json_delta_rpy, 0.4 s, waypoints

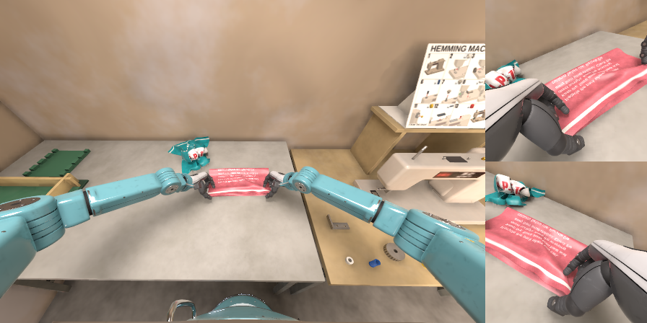R 537 -103 15, -11 40 -91, 99 9 -8, 28, tips 15 17 124, 15 77 125, 7 43 74. L 530 137 16, -11 -41 -90, -99 11 8, 28, tips 15 -17 124, 15 -76 125, 6 -44 74. Base. Head 0 46. Camera 134 0 611, 70 0 -72, 0 -100 0

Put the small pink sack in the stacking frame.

{"right": {"position": {"x": -0.9, "y": -0.5, "z": -18.9}, "rotation": {"roll": 0.0, "pitch": -0.1, "yaw": 0.0}, "thumb": {"thumb_x": 0.1, "thumb_y": -0.2, "thumb_z": 0.0}, "index": {"index_x": 0.0, "index_y": 0.1, "index_z": 0.0}, "middle": {"middle_x": 0.0, "middle_y": 0.0, "middle_z": 0.1}}, "left": {"position": {"x": -1.2, "y": 0.5, "z": -19.4}, "rotation": {"roll": 0.0, "pitch": -0.1, "yaw": 0.0}, "grip": 0.30, "thumb": {"thumb_x": 0.1, "thumb_y": 0.2, "thumb_z": 0.0}, "index": {"index_x": -0.1, "index_y": -0.7, "index_z": 0.0}, "middle": {"middle_x": 0.0, "middle_y": -0.1, "middle_z": 0.0}}, "head": {"pan": 0.2, "tilt": 0.0}}
